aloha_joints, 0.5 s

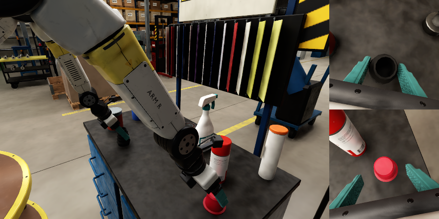R joints 13 44 -2 102 -18 2 5, 723 -290 85, 50 -2 -87, -5 -100 0, 94. L joints -5 44 -16 119 -16 -13 13, 652 211 53, 50 2 -87, 4 -100 0, 60. Camera 389 -540 514, 52 76 -39, 82 -57 -1
[-0.084, 0.765, -0.272, 2.070, -0.275, -0.229, 0.219, 0.54, 0.233, 0.764, -0.029, 1.784, -0.319, 0.040, 0.080, 0.85]

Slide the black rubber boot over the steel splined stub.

[-0.089, 0.676, -0.262, 2.083, -0.283, -0.149, 0.215, 0.50, 0.233, 0.764, -0.029, 1.785, -0.319, 0.039, 0.080, 0.85]
